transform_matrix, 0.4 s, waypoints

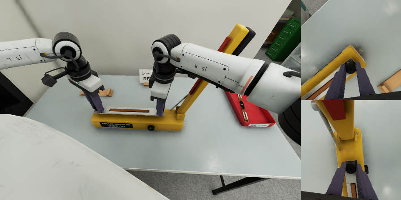R 440 156 105, 1 0 -100, -98 -19 -1, 25. L 326 391 103, 0 0 -100, 10 100 0, 24. Base. Head 29 48. Camera 139 38 525, 58 32 -75, 48 -88 0
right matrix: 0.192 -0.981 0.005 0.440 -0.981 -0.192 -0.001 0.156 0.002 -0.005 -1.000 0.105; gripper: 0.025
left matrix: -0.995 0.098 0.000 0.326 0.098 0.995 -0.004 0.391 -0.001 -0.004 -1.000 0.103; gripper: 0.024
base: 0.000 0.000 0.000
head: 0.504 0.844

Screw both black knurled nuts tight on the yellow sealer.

right matrix: 0.185 -0.983 0.005 0.440 -0.983 -0.185 -0.001 0.156 0.002 -0.004 -1.000 0.105; gripper: 0.040
left matrix: -0.993 0.118 -0.001 0.325 0.118 0.993 -0.002 0.392 0.001 -0.002 -1.000 0.103; gripper: 0.041
head: 0.503 0.844
